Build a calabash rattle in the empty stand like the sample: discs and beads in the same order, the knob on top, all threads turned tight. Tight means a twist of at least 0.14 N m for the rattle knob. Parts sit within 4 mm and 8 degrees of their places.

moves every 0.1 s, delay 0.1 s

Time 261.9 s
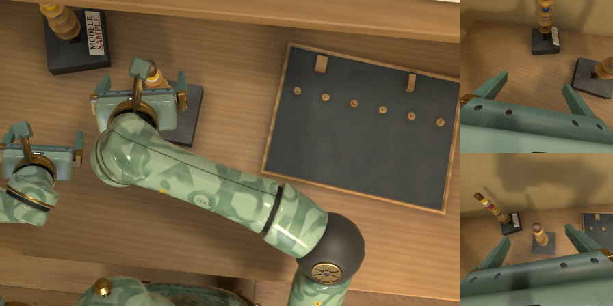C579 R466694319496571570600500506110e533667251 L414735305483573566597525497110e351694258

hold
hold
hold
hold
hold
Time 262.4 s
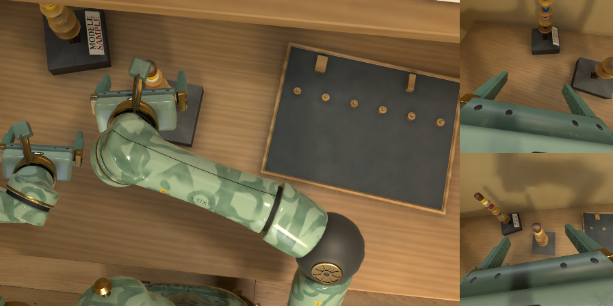C579 R466695319496571570600500506110e533667251 L414735305483573566597525497110e351695258

hold
hold
hold
hold
hold
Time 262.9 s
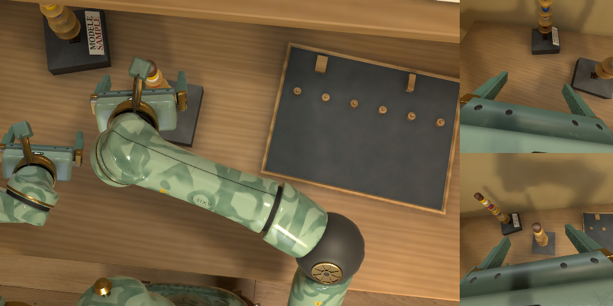C579 R466695319496571570600500506110e533667251 L414735305483573566597525497110e351695258

done
